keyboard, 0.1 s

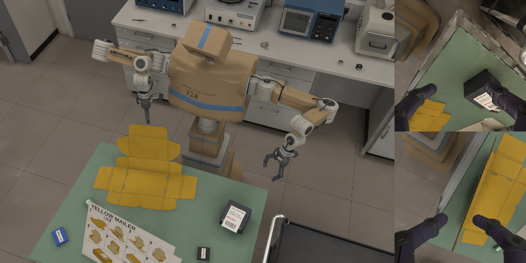R -230 1350 1117, 2 99 -12, 17 -12 -98, 33, tips 0 -25 146, 0 25 147. L 355 1444 872, -32 94 -13, 36 0 -93, 66, tips 0 42 146, 0 -41 147. Base. Camera 2506, 1 79 61, 100 -1 0

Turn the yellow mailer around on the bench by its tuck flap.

R> f7 s4 e1 x2 thumb 0 3 0 index 0 -3 0
